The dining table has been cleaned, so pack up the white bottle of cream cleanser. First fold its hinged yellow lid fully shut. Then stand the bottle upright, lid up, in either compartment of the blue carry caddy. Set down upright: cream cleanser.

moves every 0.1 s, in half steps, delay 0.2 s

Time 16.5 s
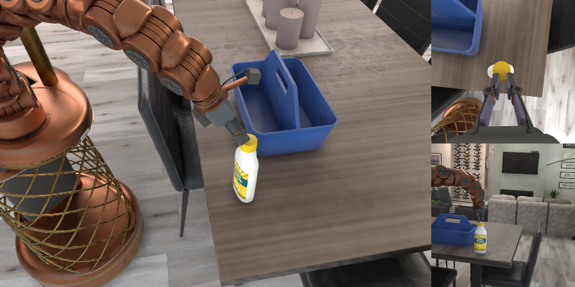C548 R513630372551585513533495406020e430560392

R482502494510496494540
R495500497504498500540
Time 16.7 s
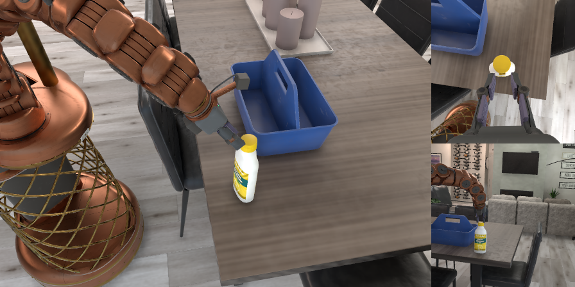C548 R510630371555581519535499406038e427559389

R500502500499498502540
R498500499499500502540
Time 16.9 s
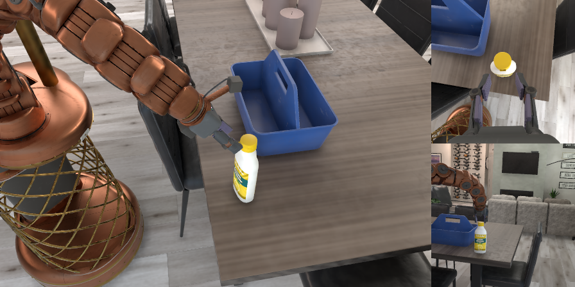C548 R509630371555581521536500407056e427559388

hold
R500500500
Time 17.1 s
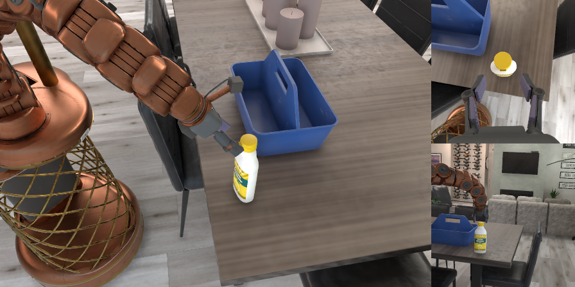C548 R509630371555581521536500407074e427559388

hold
hold
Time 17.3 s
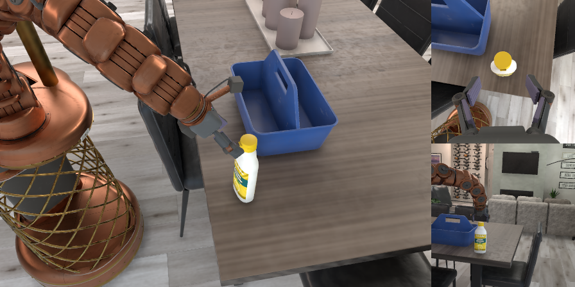C548 R509630371554581521536500407091e427559388

R508516502
R518534506
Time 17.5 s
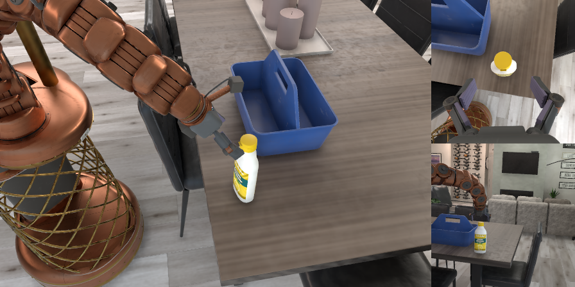C548 R509630371554581521536500407096e427559388

R524552510
R528558512
